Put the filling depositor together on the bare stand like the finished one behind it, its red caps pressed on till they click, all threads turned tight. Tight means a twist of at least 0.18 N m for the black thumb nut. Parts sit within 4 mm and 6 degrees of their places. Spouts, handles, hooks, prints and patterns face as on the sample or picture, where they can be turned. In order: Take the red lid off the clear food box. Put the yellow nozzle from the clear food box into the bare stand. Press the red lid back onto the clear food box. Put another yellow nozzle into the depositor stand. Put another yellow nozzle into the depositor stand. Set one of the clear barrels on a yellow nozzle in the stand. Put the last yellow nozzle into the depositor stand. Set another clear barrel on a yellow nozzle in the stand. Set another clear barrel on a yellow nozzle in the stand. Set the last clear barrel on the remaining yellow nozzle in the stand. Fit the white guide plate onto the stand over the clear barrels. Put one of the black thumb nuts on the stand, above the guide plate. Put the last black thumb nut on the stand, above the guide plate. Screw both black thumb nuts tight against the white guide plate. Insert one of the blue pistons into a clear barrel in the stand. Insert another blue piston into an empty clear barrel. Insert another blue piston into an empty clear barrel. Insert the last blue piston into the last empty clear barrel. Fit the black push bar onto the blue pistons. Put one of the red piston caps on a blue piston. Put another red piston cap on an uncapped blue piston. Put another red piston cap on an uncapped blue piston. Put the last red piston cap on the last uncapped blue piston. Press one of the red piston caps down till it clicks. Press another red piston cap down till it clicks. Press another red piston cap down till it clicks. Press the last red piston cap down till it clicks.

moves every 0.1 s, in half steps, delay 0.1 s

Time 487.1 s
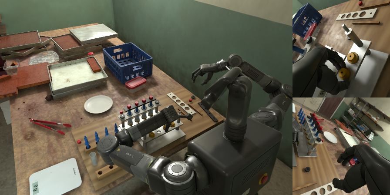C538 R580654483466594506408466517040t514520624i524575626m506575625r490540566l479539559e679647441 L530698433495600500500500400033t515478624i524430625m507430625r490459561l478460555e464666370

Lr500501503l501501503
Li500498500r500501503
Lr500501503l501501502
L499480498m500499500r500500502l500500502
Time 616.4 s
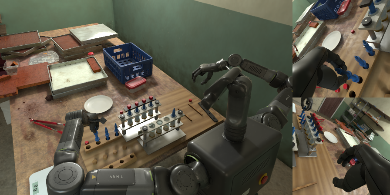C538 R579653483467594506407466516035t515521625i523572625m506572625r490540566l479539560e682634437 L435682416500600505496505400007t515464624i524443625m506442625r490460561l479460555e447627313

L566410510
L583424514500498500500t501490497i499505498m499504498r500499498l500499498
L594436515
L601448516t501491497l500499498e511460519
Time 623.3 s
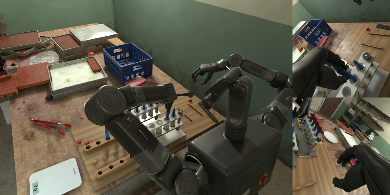C538 R580654483466594506407466517035t515521625i523572625m506572625r490540566l479539560e682634438 L530662432508599507500507400007t515464624i524443626m506442625r490458557l478458551e471590353

L498554496t501492498i499506498m500504499
L498550496t501493498i499505498m500503499e498520525
L498544496t501494498i499504498m500502499e498516521
L500536496t501495499i499503499e500516520
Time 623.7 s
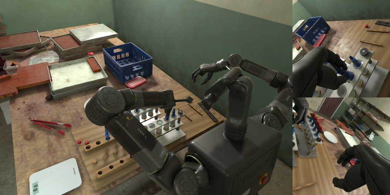C538 R580654483467594506407466517035t515521625i523572625m506572625r490540566l479539560e682634438 L530671432508599507500507400007t515464624i524443625m506442625r489457556l478458551e470594357

L498534496r500500501l500501501e497518519
L498528496t501491498i499506499m500504499
L498520496t501490497i499507498r501500500
Lt500492497i499506498r500500499l500499499
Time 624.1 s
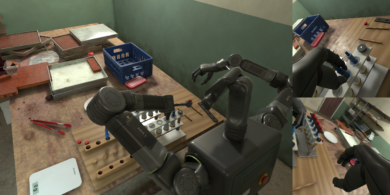C538 R580654483466594506407466516035t515521625i523572625m506572625r490540566l479539560e682634438 L530676433508599507500507400007t516464624i524442626m506442625r490457557l478459552e470596360

Lt500494498i498505498m500502499
Lt500496499i498504499l501500500
L498510495t500494498i498505498m500503499r500500501
L498504495t501490497i499507498m500504499
L498498495t500492498i499506498r500499500
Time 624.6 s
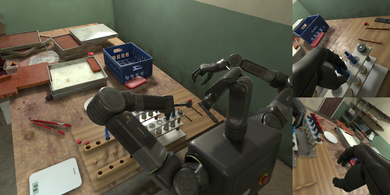C538 R580654483466594506407466517035t515521625i523572625m506572625r490540566l479539560e682634438 L530676433508599508500508400007t515464624i524442626m506442624r490458557l478459552e470596360

Lt500497500i500502500m500501500r500500499
L498498496t500501500i499499500m500499500
Lt500502500i499498500
Lt500502500i499498500m500498500
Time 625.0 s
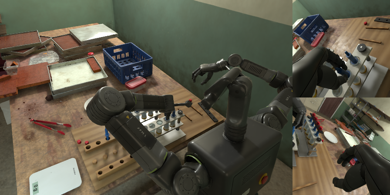C538 R580654483466594506407466516035t515521625i523572625m506572625r490540566l479539560e682634438 L530676432508599507500507400009t515465624i524441626m506441625r490458557l478459552e470596360

Lt500503500i500498500m500497500
Lt500505500i500493500m500494500r500501501l500500501
Lt500505500i500493499m500494500r500500503l500502503
Li500496499m500497500r500501504l500502505
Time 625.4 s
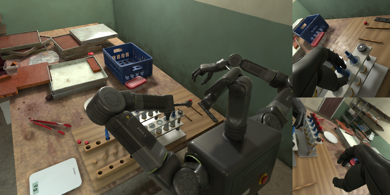C538 R580654483466594506407466516035t515521625i523572625m506572625r490540566l479539560e682634438 L530676432508599507500507400018t515469624i524436626m506436625r490458557l478459552e470596360

Li500499500r500503504
L499494498t500502500i500499500m500499500r500503504l500500503
L497468497r500501503l501499503
L488442497r500500502l501500502
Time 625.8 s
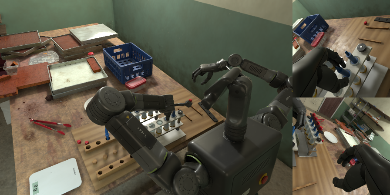C538 R580654483466594506407466516035t515521625i523572625m506572625r490540566l479539560e682634438 L530676432508599507500507400024t515472624i524433625m506434625r490461563l478461557e470596359

L457430493r500500502e489474439
L423440490501500502500r500500502l500501501e473490424
L398456488499502503500r500499501l500500501e456516421
L391474487499502503500r500499501e441548430
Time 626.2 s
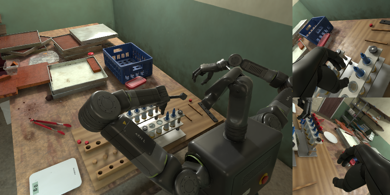C538 R580654483466594506407466516035t515521625i523572625m506572625r490540566l479539560e682634438 L520664431507599507500507400025t515473624i524433625m506433625r490461565l479461559e467592349

L390484488499502503500e443558435
L389492486500502504500e454554441
L389502486e464548444
L389506486500500504500e470544448
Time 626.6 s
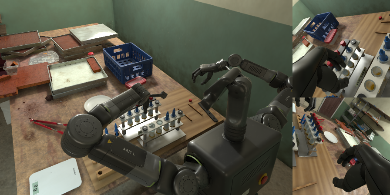C538 R580654483467594506407466517035t515521625i523572625m506572625r490540566l479539560e682634438 L498661429505600506498506400025t515473624i524433625m506433625r490460566l479461560e457602335

L389512486498500505500e475542454
L391518487e479542461
L393526486499502503500e481544467
L393532486499502503500e485538472
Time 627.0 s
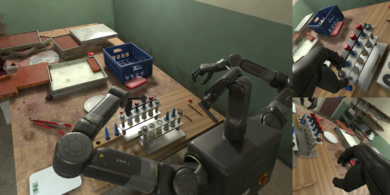C538 R580654483466594506407466517035t515521625i523572625m506572625r490540566l479539560e682634438 L476664427503600505498505400025t515473624i524433625m506433625r490460566l479461560e451610325

L398542486500502504500
L404552490
L415568491500502504500
L429578492
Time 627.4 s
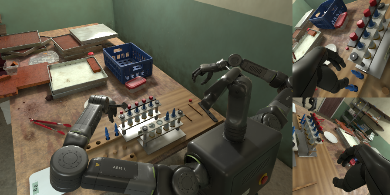C538 R580654483467594506407466516035t515521625i523572625m506572625r490540566l479539560e682634438 L454676424501600505497505400025t515473624i524433625m506433625r490460566l479461560e448621320

L451588493e492534506
L471586493e492532508
L488558497e496526506
L497522497
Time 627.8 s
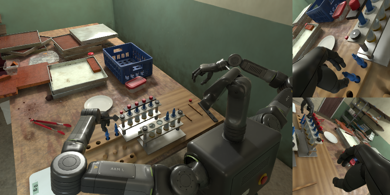C538 R579654483467594506407466516035t515521625i523572625m506572625r490540566l479539560e682634438 L447691423501600505496505400025t515473624i524433625m506433625r490460566l479461560e447626321

hold
hold
L502498499
hold
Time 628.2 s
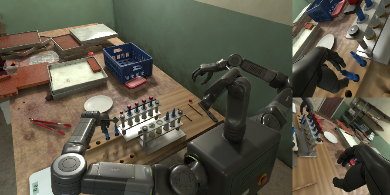C538 R580654483466594506407466516035t515521625i523572625m506572625r490540566l479539560e682634438 L447692423500600505496505400025t515473624i524433625m506433625r490460566l479461560e446628321

hold
L503498501
hold
hold
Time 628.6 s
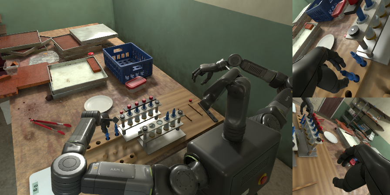C538 R579654483467594506407466516035t515521625i523572625m506572625r490540566l479539560e682634438 L447692424500600505496505400025t515473624i524433625m506433625r490460566l479461560e446628321

hold
L500512496
L500526496t500498500i500502500m500502500
L500526496t500496500i500508500m500504500
L499514498t500496500i500507500
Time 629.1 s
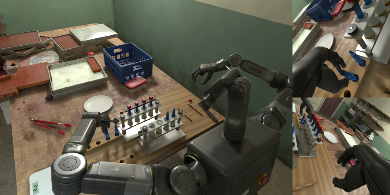C538 R580654483467594506407466516035t515521625i523572625m506572625r490540566l479539560e682634438 L447695423500600505496505400024t515473624i524433625m506434625r490460566l479461560e446629322

Lt500496500m500504500
L501500497t500497500i500503500m500504500
Lt500497500m500504500
Li500501500m500501500
